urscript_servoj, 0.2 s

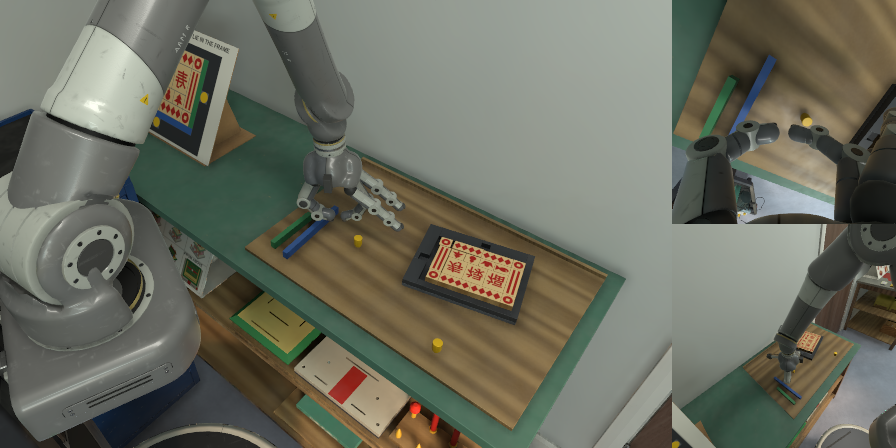R joints -27 42 0 113 -18 27 67, 518 211 71, 7 -5 -100, 79 -60 8, 10, tips 0 -18 158, 30 125 157, 0 16 160, -30 124 157. Torso joints 839. Camera 124 -485 805, 36 64 -68, 87 -49 0
servoj([-0.4732, 0.7343, -0.0007, 1.9642, -0.3074, 0.4735, 1.1740])
rq_move(238)
set_thumb([0.000, -0.018, 0.158])
set_index([0.030, 0.125, 0.157])
set_middle([0.000, 0.016, 0.160])
set_ring([-0.030, 0.124, 0.157])
set_torso([0.839])

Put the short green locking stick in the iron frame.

servoj([-0.6647, 0.7364, -0.0925, 1.9961, -0.1871, 0.4731, 1.4859])
set_index([0.030, 0.125, 0.156])
set_ring([-0.030, 0.125, 0.157])
